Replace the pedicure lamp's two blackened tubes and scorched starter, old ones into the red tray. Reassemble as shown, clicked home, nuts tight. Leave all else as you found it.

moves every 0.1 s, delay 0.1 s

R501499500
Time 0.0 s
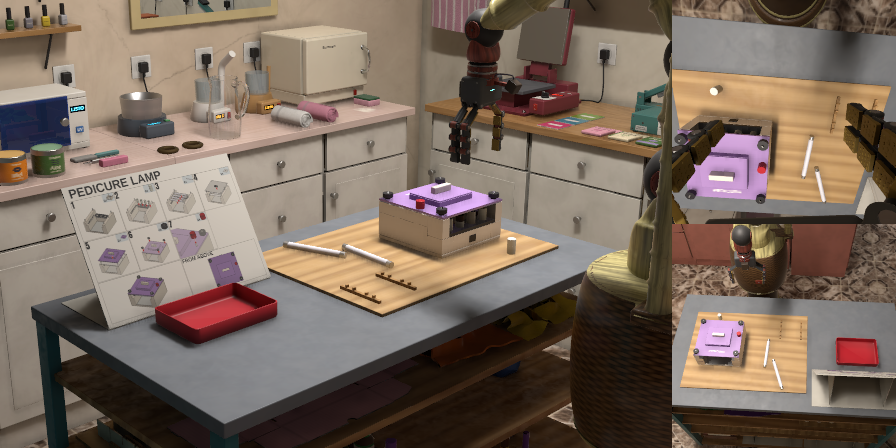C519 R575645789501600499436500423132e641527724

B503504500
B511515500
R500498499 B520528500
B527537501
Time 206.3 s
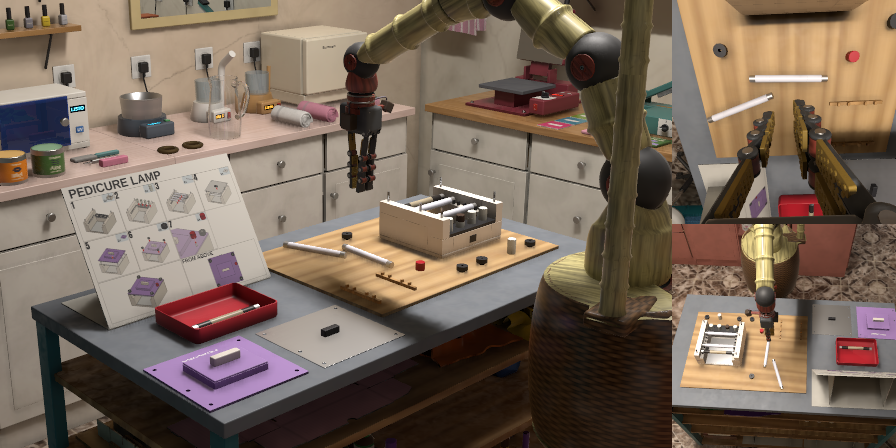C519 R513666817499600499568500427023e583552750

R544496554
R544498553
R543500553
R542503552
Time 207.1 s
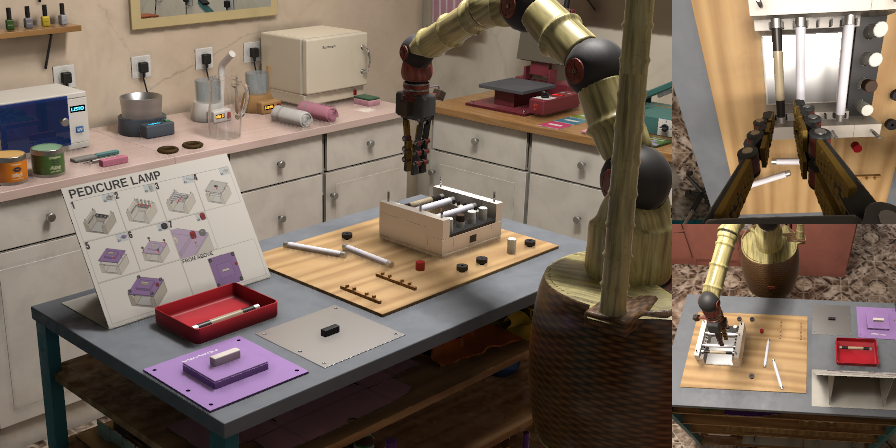C519 R548671861500600499568499427023e597563776

R510532512
R502529501
R500522498
R500512497
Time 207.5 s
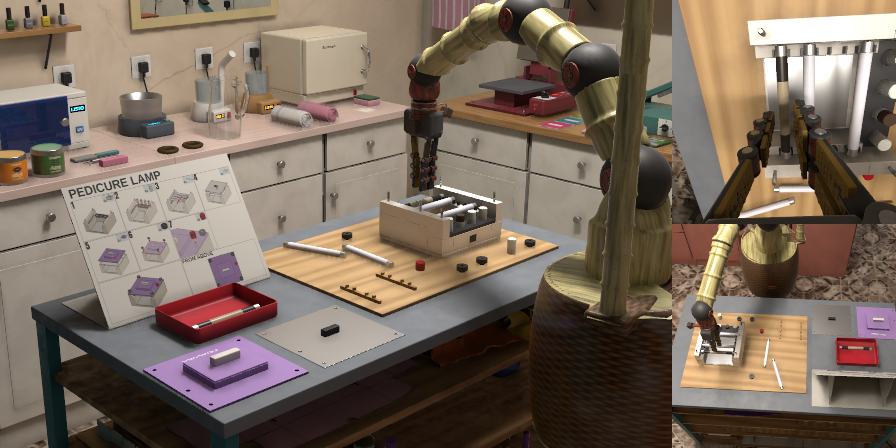C519 R551682865500600499568499427023e596568780

hold
hold
hold
hold
hold
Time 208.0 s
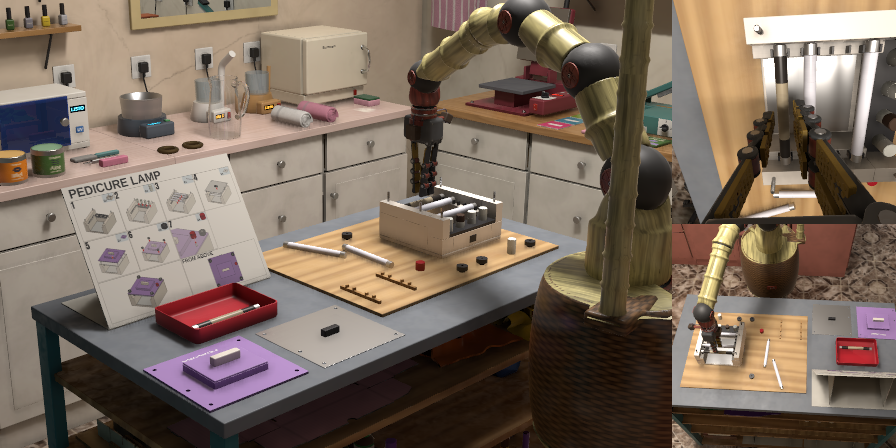C519 R551684865500600500568500427023e596569780

hold
R499498497
hold
R499498497
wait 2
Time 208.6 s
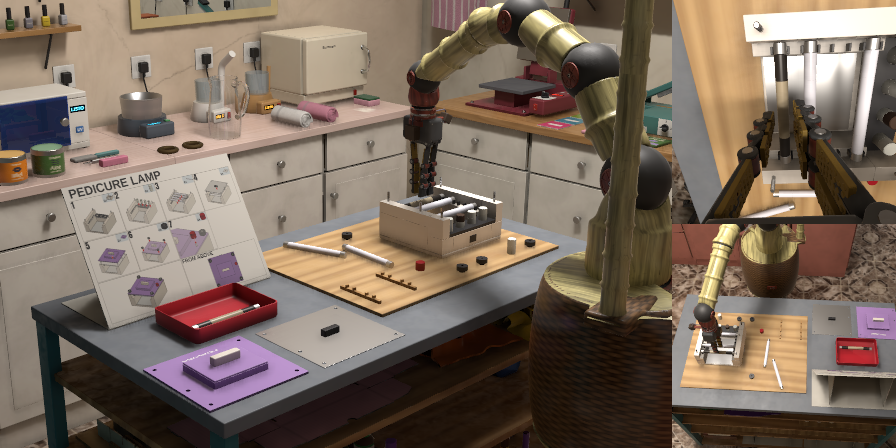C519 R550684864500600500568500427023e596569780

hold
R500505499
R500512499
R501517498
R501515499
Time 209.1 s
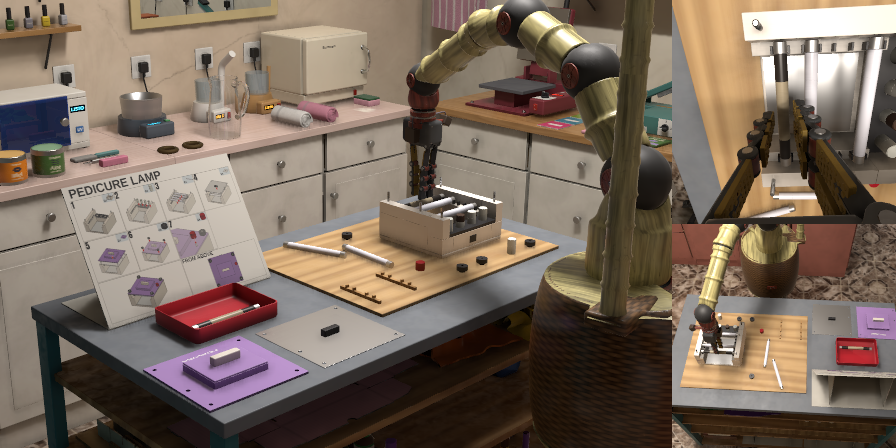C519 R550688864500600500568500427023e595571781

R501508498
hold
hold
R500498498500499500477
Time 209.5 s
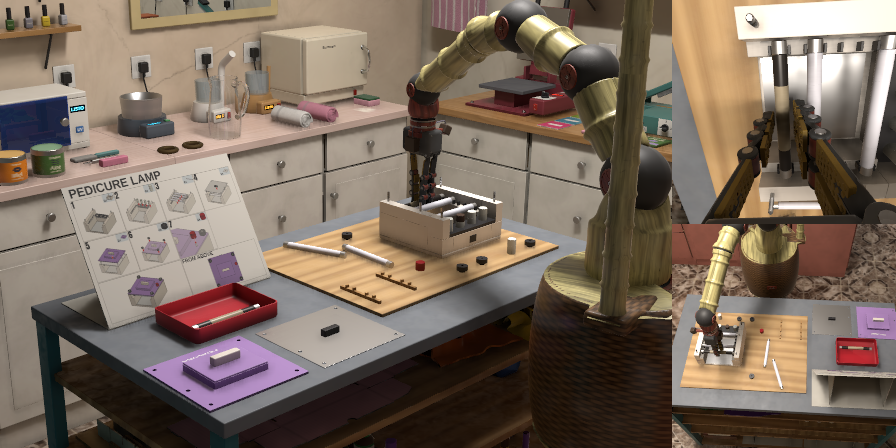C519 R550691864500600500568500427023e595572782

hold
hold
hold
hold
